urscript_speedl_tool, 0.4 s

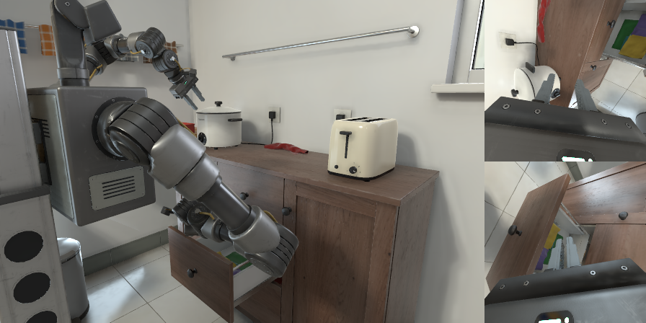R -178 464 976, -6 62 78, -6 -78 62, 7. L -183 31 1217, 48 74 47, -54 67 -51, 40. Base. Camera 1080, 0 23 97, 100 1 0

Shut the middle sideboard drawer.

speedl(in_tool([0.055, -0.054, -0.016, -0.16, -0.30, 0.23]), a=5) # right
rq_move(232) # right
speedl(in_tool([0.000, 0.000, 0.000, 0.00, 0.00, 0.00]), a=5) # left
rq_move(163) # left
set_base([0.000, 0.000, 0.000])
